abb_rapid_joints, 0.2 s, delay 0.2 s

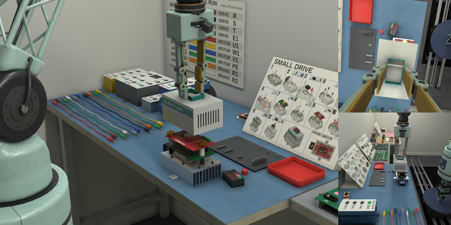R joints -19 30 115 1 34 110, 672 226 262, 2 2 -100, -100 3 -2, 46. Torso joints 191. Base. Camera -235 -977 734, 53 78 -34, 82 -57 -3
MoveAbsJ [-19.1,30.1,114.7,1.0,33.8,109.9], vmax, fine, tool0;
g_MoveTo 45.8;
Set_torso [191.0];
Set_base [0.0,0.0,0.0];

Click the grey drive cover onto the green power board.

MoveAbsJ [-17.8,29.3,118.8,0.3,32.0,108.7], vmax, fine, tool0;
g_MoveTo 37.3;
